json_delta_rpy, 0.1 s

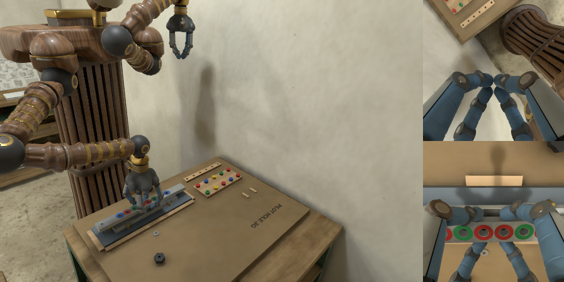R 457 -187 86, 0 0 -100, 83 55 1, 51, tips 0 -36 177, 32 -5 176, -6 34 176, -35 6 177. L 289 252 622, 0 0 -100, 0 -100 0, 10, tips 0 14 179, 14 0 178, 0 -15 179, -14 0 178. Base. Camera 1169 -782 867, -49 74 -46, 82 57 4

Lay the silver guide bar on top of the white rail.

{"right": {"position": {"x": 1.0, "y": 0.9, "z": -0.7}, "grip": 0.18}}
